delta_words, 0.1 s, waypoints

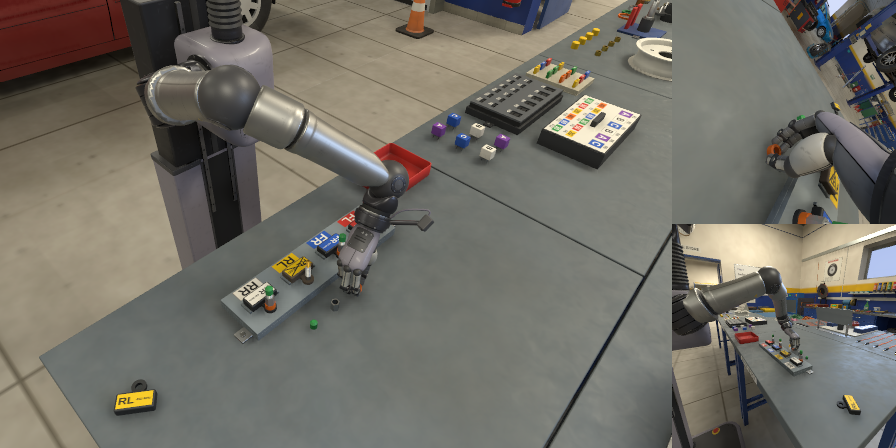R 68 655 551, -1 100 0, -55 0 -84, 10, tips 13 27 104, 20 50 105, 5 49 106, -8 36 48. Base. Camera 1524, 3 68 74, 100 -4 0

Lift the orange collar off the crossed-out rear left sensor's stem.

R down 6 tipaway 0 close 10t500508498i500497499m501497498r500500500 B500500500
